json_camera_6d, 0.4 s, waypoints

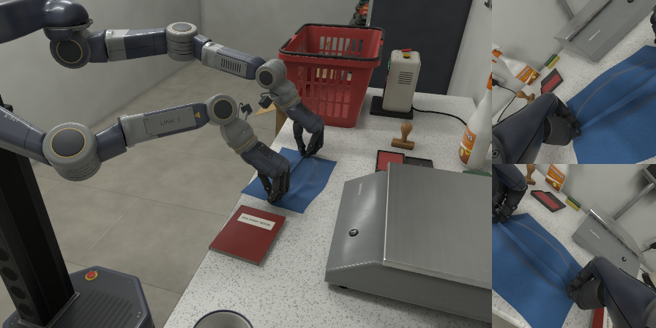R 65 68 916, 5 86 51, 95 12 -28, 0, tips 14 42 124, 20 49 125, 4 49 125, -13 47 122, -28 49 109. L 169 -31 1076, 4 86 51, -89 -21 41, 0, tips 13 -38 125, 18 -50 125, 3 -50 125, -13 -47 122, -28 -49 110. Camera 550, -1 -85 -52
{"right": {"position": [0.065, 0.068, 0.916], "rotation": [0.299, -0.501, 0.812, 0.953, 0.116, -0.279], "gripper": 0.000, "thumb": [0.014, 0.042, 0.124], "index": [0.020, 0.049, 0.125], "middle": [0.004, 0.049, 0.125], "ring": [-0.013, 0.047, 0.122], "little": [-0.028, 0.049, 0.109]}, "left": {"position": [0.169, -0.031, 1.076], "rotation": [-0.453, 0.469, -0.758, -0.891, -0.205, 0.406], "gripper": 0.000, "thumb": [0.013, -0.038, 0.125], "index": [0.018, -0.050, 0.125], "middle": [0.003, -0.050, 0.125], "ring": [-0.013, -0.047, 0.122], "little": [-0.028, -0.049, 0.110]}}

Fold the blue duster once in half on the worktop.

{"right": {"position": [0.065, 0.073, 0.916], "rotation": [0.301, -0.498, 0.814, 0.953, 0.121, -0.278], "gripper": 0.000, "thumb": [0.017, 0.061, 0.116], "index": [0.019, 0.037, 0.120], "middle": [0.005, 0.043, 0.122], "ring": [-0.013, 0.047, 0.122], "little": [-0.028, 0.049, 0.109]}, "left": {"position": [0.170, -0.027, 1.080], "rotation": [-0.452, 0.472, -0.757, -0.891, -0.206, 0.404], "gripper": 0.000, "thumb": [0.017, -0.063, 0.116], "index": [0.020, -0.036, 0.119], "middle": [0.004, -0.044, 0.123], "ring": [-0.013, -0.047, 0.122], "little": [-0.028, -0.049, 0.110]}}
